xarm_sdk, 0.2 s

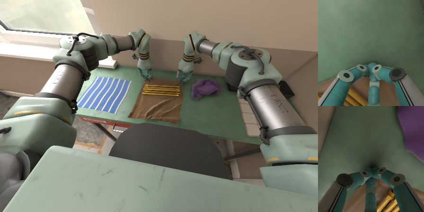R 653 -49 759, 3 1 -100, -100 -2 -3, 0, tips 0 -5 148, 5 4 147, -9 4 148. L 636 190 756, 3 0 -100, 100 1 3, 0, tips 0 2 146, -1 -6 146, -8 4 145. Base. Head 10 56. Camera 97 13 1245, 55 10 -83, 17 -99 0
right.set_servo_cartesian([653.1, -49.0, 759.2, -178.2, 0.6, -88.9])
right.set_gripper_position(0)
right.move_thumb(0.0, -4.5, 147.6)
right.move_index(4.6, 4.2, 147.4)
right.move_middle(-8.7, 4.0, 147.7)
left.set_servo_cartesian([635.8, 189.7, 756.1, 178.2, 0.2, 90.7])
left.set_gripper_position(0)
left.move_thumb(0.0, 2.0, 145.5)
left.move_index(-1.3, -5.8, 146.2)
left.move_middle(-8.3, 3.6, 145.4)
base.move(0.0, 0.0, 0.0)
head.move(9.9, 55.9)

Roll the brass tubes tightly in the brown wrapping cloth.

right.set_servo_cartesian([653.5, -49.0, 759.1, -178.2, 0.5, -88.9])
right.set_gripper_position(293)
right.move_thumb(0.0, 27.9, 122.9)
right.move_index(-30.5, -17.7, 110.8)
right.move_middle(29.6, -17.7, 110.9)
left.set_servo_cartesian([635.8, 189.4, 754.9, 178.2, 0.2, 90.7])
left.set_gripper_position(290)
left.move_thumb(0.0, -25.7, 123.4)
left.move_index(-32.1, 18.5, 111.1)
left.move_middle(29.3, 17.3, 112.2)
base.move(0.1, 0.0, 0.0)
